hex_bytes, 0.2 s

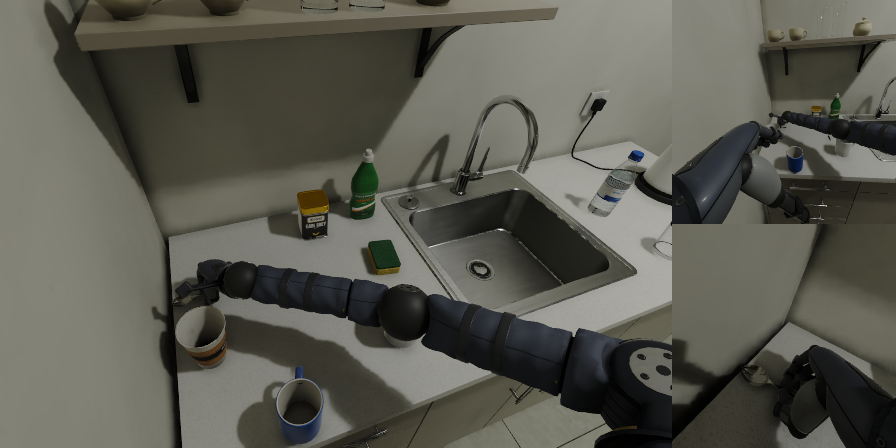R -283 728 525, -35 94 -1, -46 -16 87, 0, tips 18 36 106, 19 51 107, 7 44 70, -10 40 62, -21 40 56. L 50 393 -14, 31 77 56, 65 25 -71, 96, tips 15 12 123, 21 -106 124, 4 -106 125, -13 -107 122, -28 -104 102. Camera 731, 3 68 73, 100 -4 0

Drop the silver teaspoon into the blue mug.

7FC8027F5800800800FFF8008008008008008008008017E98018067EA80980E7F1800800800800800800000800800800800800800800800800800800800800800800
